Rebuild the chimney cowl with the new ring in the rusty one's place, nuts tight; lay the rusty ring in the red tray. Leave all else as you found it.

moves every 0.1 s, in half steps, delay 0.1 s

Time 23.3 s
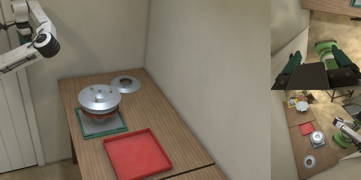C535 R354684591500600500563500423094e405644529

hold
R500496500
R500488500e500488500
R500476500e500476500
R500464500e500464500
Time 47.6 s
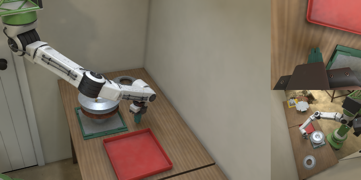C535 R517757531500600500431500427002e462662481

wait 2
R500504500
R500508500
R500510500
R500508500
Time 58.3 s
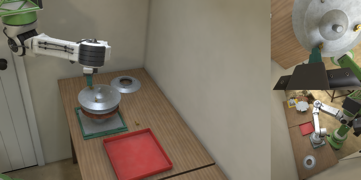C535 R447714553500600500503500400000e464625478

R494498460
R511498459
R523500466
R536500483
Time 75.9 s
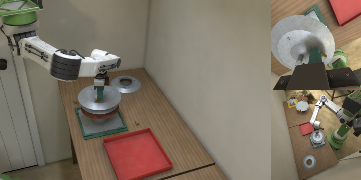C535 R464714527500600500501500400000e445625453

R455500495
R463498482
R478498469
R492500461
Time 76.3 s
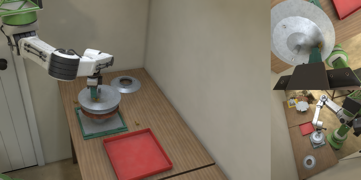C535 R456714526500600500501500400000e443624451

R509500460
R524500468
R536500483
R544500493
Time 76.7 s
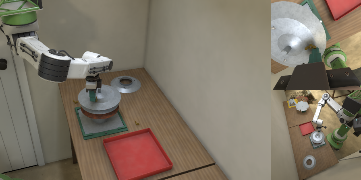C535 R456714519500600500501500400000e436622446

R546498507
R537498518
R522500531
R506500540
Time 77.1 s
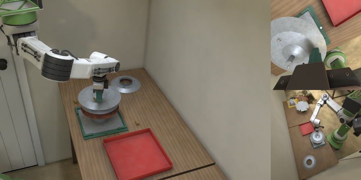C535 R466714520499600500501500400000e439623449

R489500541e527510521
R476498532e516510512
R463498516e506500506
R455500503e495498497
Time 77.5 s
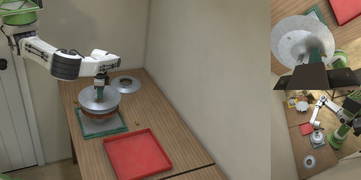C535 R464714527500600500501500400000e445624453

R454500493
R461500483
R478498469
R494498460
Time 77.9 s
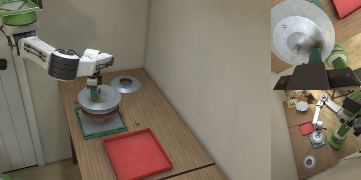C535 R457714527500600500501500400000e442624451

R509498460
R524500468
R536500483
R544500495
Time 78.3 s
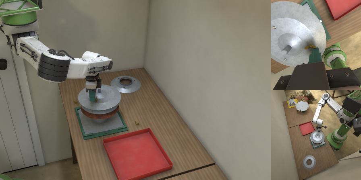C535 R457714519500600500501500400000e436622446

R546500507
R537500518
R520498532
R506498540
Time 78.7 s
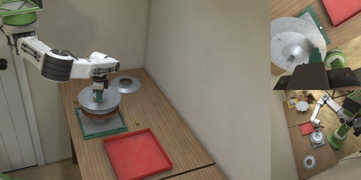C535 R466714519499600500501500400000e439623449

R491498540
R476500532
R464500517
R456500505
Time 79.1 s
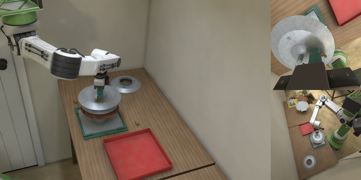C535 R464714527500600500501500400000e445623454

R454498493
R463498482
R478500469
R492500461
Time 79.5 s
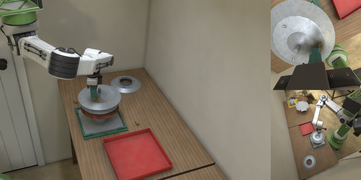C535 R457714527500600500501500400000e443622452

R509500460
R524498468
R536498481
R544500493
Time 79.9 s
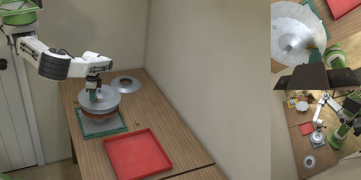C535 R457714519500600500501500400000e436621447

R544500507
R536500514
R520498511
R507498504
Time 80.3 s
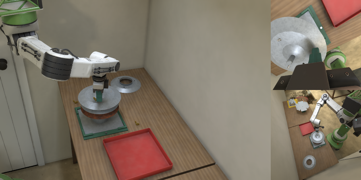C535 R466714520500600500501500400000e439622449

hold
hold
R498488501500500500514
R496476501500500500518
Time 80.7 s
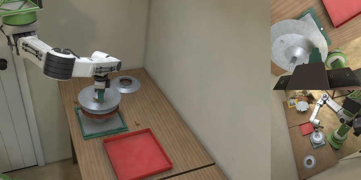C535 R467714520500600500501500400000e440622449

R487480506
R476490511
R472500513
R476508511
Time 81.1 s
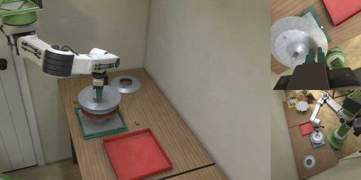C535 R464710521500600500501500400018e439619450

R485516507e507518502
R495520504
R500514500
hold
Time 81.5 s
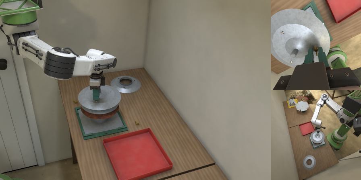C535 R461713523500600500501500400018e441622450

hold
R500500500500500500482
hold
hold
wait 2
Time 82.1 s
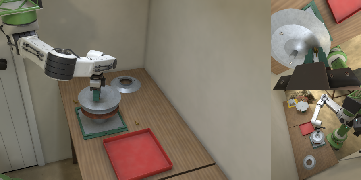C535 R461714523500600500501500400018e441622450

hold
hold
hold
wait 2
R500494500
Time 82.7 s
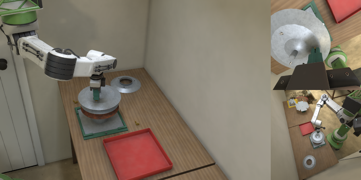C535 R461714523500600500501500400002e441622450

R500492500
R498494501
hold
R500498500
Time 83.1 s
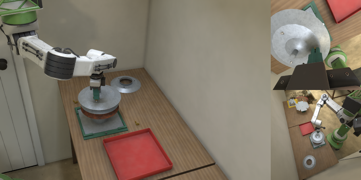C535 R461713523500600500501500400002e441622450

hold
hold
hold
R499480496500502500500
R498464486500504500500
